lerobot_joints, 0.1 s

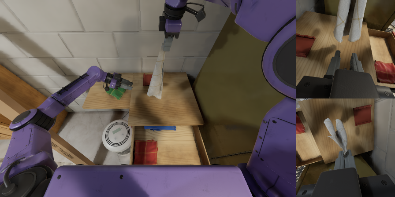R joints 157 -11 13 67 29 -92 -46, 572 -85 1303, 21 1 -98, 98 0 21, 6. L joints 66 48 110 81 -27 -74 -55, 572 116 1047, 0 -88 -48, -100 0 -1, 27. Torso joints 824. Base. Head 0 54. Camera 123 0 1530, 58 0 -81, 0 -100 0
{"right_j1.pos": 156.9, "right_j2.pos": -11.3, "right_j3.pos": 13.0, "right_j4.pos": 66.6, "right_j5.pos": 29.3, "right_j6.pos": -91.6, "right_j7.pos": -46.3, "right_grip.pos": 6, "left_j1.pos": 65.9, "left_j2.pos": 48.1, "left_j3.pos": 109.9, "left_j4.pos": 81.2, "left_j5.pos": -26.9, "left_j6.pos": -74.3, "left_j7.pos": -55.0, "left_grip.pos": 29, "t1.pos": 824.1, "forward.pos": 0.0, "left.pos": 0.0, "turn_left.pos": 0.0, "pan.pos": -0.1, "tilt.pos": 54.4}

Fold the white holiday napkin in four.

{"right_j1.pos": 156.9, "right_j2.pos": -11.3, "right_j3.pos": 13.0, "right_j4.pos": 66.6, "right_j5.pos": 29.3, "right_j6.pos": -91.6, "right_j7.pos": -46.3, "right_grip.pos": 4, "left_j1.pos": 65.9, "left_j2.pos": 48.1, "left_j3.pos": 109.9, "left_j4.pos": 81.2, "left_j5.pos": -26.9, "left_j6.pos": -74.3, "left_j7.pos": -55.0, "left_grip.pos": 29, "t1.pos": 824.1, "forward.pos": 0.0, "left.pos": 0.0, "turn_left.pos": 0.0, "pan.pos": -0.1, "tilt.pos": 54.2}
